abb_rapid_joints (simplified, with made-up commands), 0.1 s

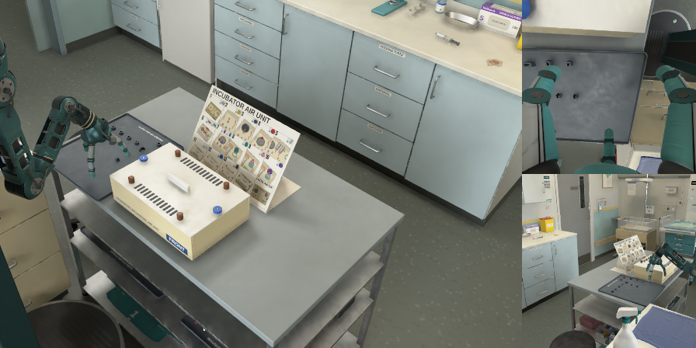R joints -17 -3 131 -29 -95 -145, 385 36 117, 4 -1 -100, -87 49 -4, 148, tips 0 -85 152, 73 42 152, -73 42 152. Torso joints 779. Base. Camera -417 -1290 1308, 60 47 -65, 64 -76 4
MoveAbsJ [-17.3,-3.0,131.2,-28.9,-94.9,-144.6], v10, fine, tool0;
g_MoveTo 147.8;
Set_thumb [0.0,-84.6,152.4];
Set_index [72.7,42.0,152.1];
Set_middle [-72.7,42.0,152.2];
Set_torso [778.9];
Set_base [0.0,0.0,0.0];

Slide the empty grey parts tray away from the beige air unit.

MoveAbsJ [-22.4,-4.7,130.5,-28.2,-92.2,-143.8], v300, fine, tool0;
Set_thumb [0.0,-84.3,152.5];
Set_index [72.8,42.5,152.0];
Set_middle [-72.7,42.5,152.1];
